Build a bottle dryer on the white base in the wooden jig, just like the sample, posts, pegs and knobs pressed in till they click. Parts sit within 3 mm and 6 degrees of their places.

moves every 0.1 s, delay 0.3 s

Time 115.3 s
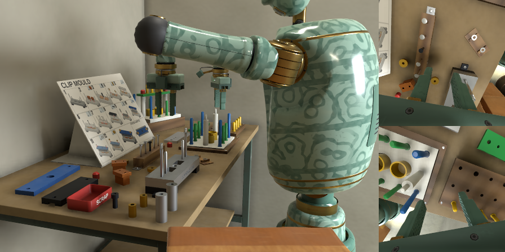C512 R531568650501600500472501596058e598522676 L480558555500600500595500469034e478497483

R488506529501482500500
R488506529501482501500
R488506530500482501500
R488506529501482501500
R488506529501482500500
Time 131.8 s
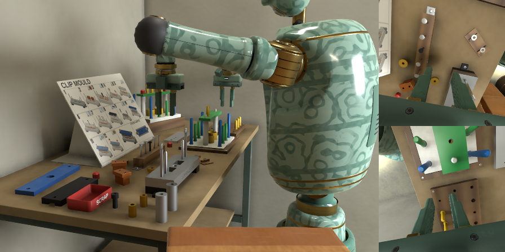C512 R539565645499600500405500531027e603525676 L480558555500600500595500469034e478498483

R518527532
R510527518
R504521507
R501511501
hold
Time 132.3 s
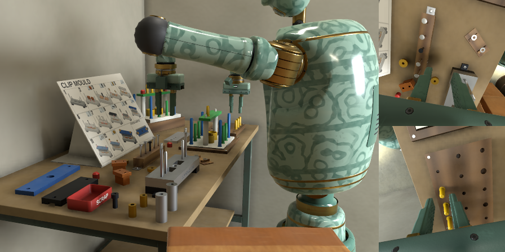C512 R552577668500600500405500531027e623526676 L480558555500600500595500469034e478498483

hold
hold
R500508499
R500516499
R500519500
R500518500
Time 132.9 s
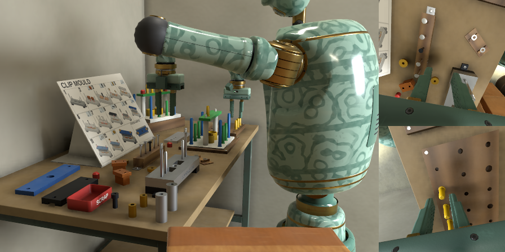C512 R552581669500600500405500531027e624527675 L480558555500600500595500469034e478498483

R500511499
hold
R500499500
R500499500500500500473
hold
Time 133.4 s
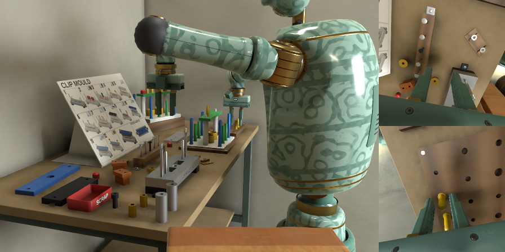C512 R552589669500600500405500531027e624530675 L480559555500600500595500469034e478498483

hold
hold
R501498500
R501491500
R500481500
R499467497
